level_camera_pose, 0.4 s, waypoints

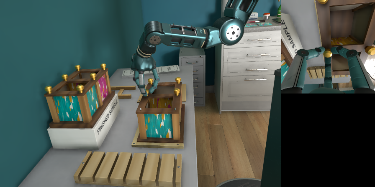R -18 370 859, 0 100 -1, 71 -1 -71, 21, tips 0 -20 152, 15 9 151, -16 9 152. Base. Camera 525, -4 40 91, 99 11 0
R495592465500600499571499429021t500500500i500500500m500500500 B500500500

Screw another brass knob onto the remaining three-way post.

R495592465499600499485499401006i501500500m499500500
